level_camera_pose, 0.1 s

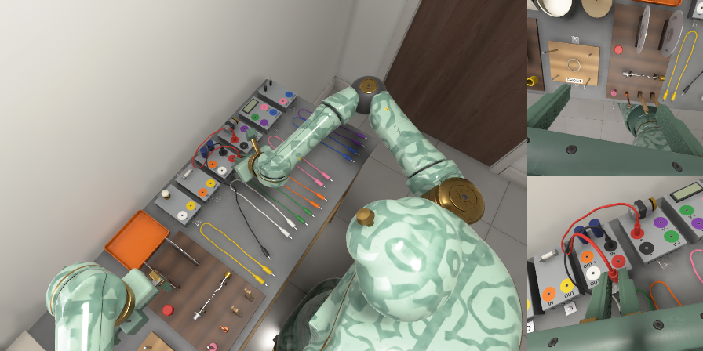R -63 863 492, -44 72 54, 77 -1 64, 11. L -223 660 54, 0 100 0, 67 0 74, 110. Base. Camera 974, 0 89 45, 100 0 0
R484716373456572554577499564011 L444665263500600500567500574110 B500500500

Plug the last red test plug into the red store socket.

R484716373456571555578499563000
